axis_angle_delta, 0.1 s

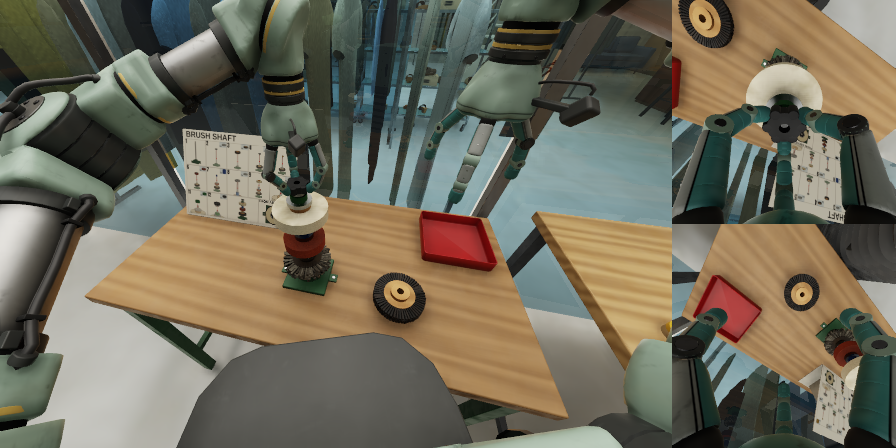R 410 -262 365, 0 0 -100, 14 99 0, 135, tips 0 -76 147, 65 38 147, -65 38 147. L 490 20 310, -1 0 -100, -62 78 0, 34, tips 0 25 145, 22 -12 146, -22 -12 146. Base. Head -7 43. Camera 108 -11 555, 72 -9 -69, -12 -99 0

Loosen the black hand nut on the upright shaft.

right position: 0.0 0.0 0.0; gripper: 13.6; thumb: 0.0 0.1 0.1; index: 0.0 0.0 0.0; middle: 0.0 0.0 0.0
left position: 0.0 -0.1 0.1; rotation: 0.01 -0.66 -0.75 0.7; gripper: 3.8; thumb: 0.0 0.2 0.0; index: 0.2 -0.2 0.0; middle: -0.2 -0.2 0.0
base: 0.0 0.0 0.0
